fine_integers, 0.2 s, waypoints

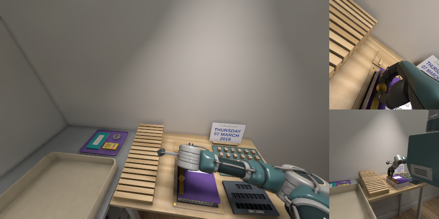R 470 -89 74, 0 0 -100, 98 -19 0, 18, tips 15 30 124, 25 62 125, 5 63 125, -10 43 56, -22 42 51. Base. Camera 142 -2 607, 84 0 -55, 0 -100 0
47024,-8862,7411,24191,20038,-8,1815,1501,2955,12419,2473,6210,12479,547,6331,12450,-980,4318,5578,-2194,4212,5106,0,0,0

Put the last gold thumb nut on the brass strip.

47224,-8861,7411,20620,23627,-96,2020,1496,2961,12413,2473,6510,12479,546,6472,12456,-990,4343,5564,-2100,4082,5221,45,44,-11
